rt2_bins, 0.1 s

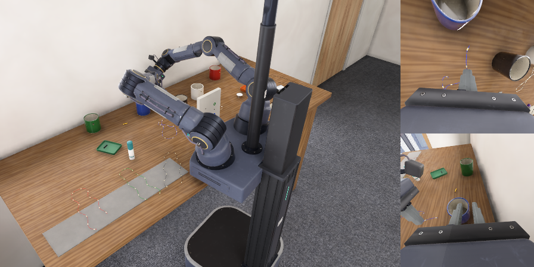R 695 -65 129, 14 82 -56, 99 -17 -1, 23. L 532 -31 61, 2 -30 -95, -14 -95 29, 0. Base. Camera -504 991 1011, 48 -63 -61, -79 -61 1

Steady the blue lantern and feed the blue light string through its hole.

0 128 128 126 131 128 128 202 129 130 129 124 127 136 255 128 128 128
